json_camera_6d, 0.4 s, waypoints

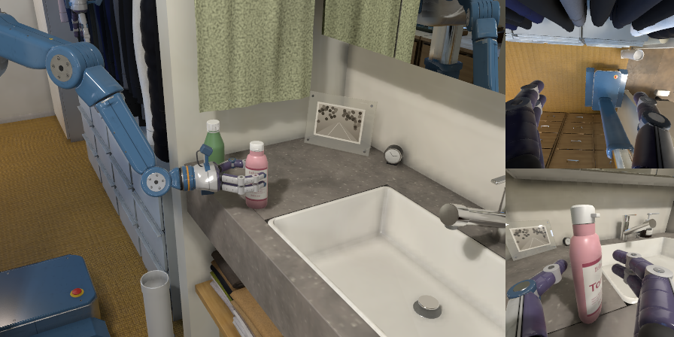R 6 8 1190, 98 -9 18, 20 45 -87, 66, tips 0 -42 145, 12 41 146, -12 41 146. L -603 -469 1768, 0 89 45, 47 40 -79, 126, tips 0 75 145, 12 -74 147, -12 -74 147. Camera 1495, 0 -89 -45
{"right": {"position": [0.006, 0.008, 1.190], "rotation": [0.003, -0.891, -0.455, 0.205, 0.446, -0.872], "gripper": 0.066, "thumb": [0.000, -0.042, 0.145], "index": [0.012, 0.041, 0.146], "middle": [-0.012, 0.041, 0.146]}, "left": {"position": [-0.603, -0.469, 1.768], "rotation": [0.885, -0.209, 0.416, 0.465, 0.401, -0.789], "gripper": 0.126, "thumb": [0.000, 0.075, 0.145], "index": [0.012, -0.074, 0.147], "middle": [-0.012, -0.074, 0.147]}}

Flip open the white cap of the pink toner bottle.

{"right": {"position": [0.003, 0.007, 1.193], "rotation": [0.003, -0.891, -0.453, 0.204, 0.444, -0.872], "gripper": 0.049, "thumb": [0.000, -0.035, 0.145], "index": [0.012, 0.035, 0.146], "middle": [-0.012, 0.035, 0.146]}, "left": {"position": [-0.603, -0.469, 1.768], "rotation": [0.885, -0.210, 0.415, 0.465, 0.402, -0.789], "gripper": 0.126, "thumb": [0.000, 0.075, 0.145], "index": [0.012, -0.074, 0.147], "middle": [-0.012, -0.074, 0.147]}}
